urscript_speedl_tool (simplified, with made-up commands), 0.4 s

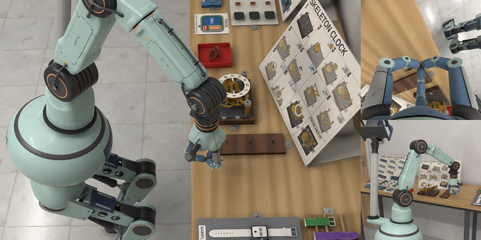R 25 1258 968, 0 100 0, -50 0 87, 7, tips 0 -11 132, 10 6 132, -10 6 132. Base. Camera 1315, -3 75 66, 100 4 0

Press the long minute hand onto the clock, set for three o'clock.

speedl(in_tool([-0.097, 0.088, -0.143, 0.00, 0.00, 0.00]), a=5)
rq_move(255)
set_thumb([0.000, 0.009, -0.007])
set_index([-0.010, -0.008, -0.013])
set_middle([0.012, -0.007, -0.013])
set_base([0.000, 0.000, 0.000])
